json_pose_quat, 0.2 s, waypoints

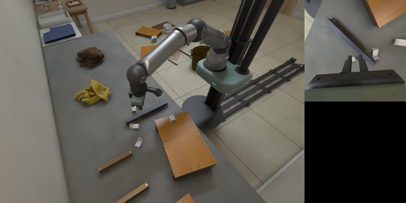R 698 129 910, -4 -14 -99, 66 74 -13, 20. Base. Camera 867 578 1496, -30 -57 -76, -86 50 -4
{"arm": {"position": [0.698, 0.129, 0.910], "rotation": [0.004, 0.353, 0.933, -0.073], "gripper": 0.020}, "base": [0.000, 0.000, 0.000]}

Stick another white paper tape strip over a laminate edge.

{"arm": {"position": [0.706, 0.117, 0.902], "rotation": [0.050, 0.291, 0.950, -0.096]}}
